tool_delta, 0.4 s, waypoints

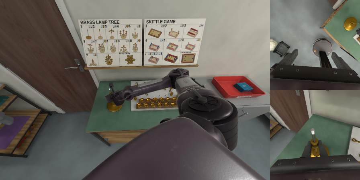R -190 585 440, -42 64 64, 83 -1 56, 22. L -407 250 60, 0 100 0, 78 0 62, 110. Base. Head -39 50. Camera 752, 0 77 64, 100 0 0

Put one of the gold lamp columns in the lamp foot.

R442500550500500500478 L500500500 B500500500
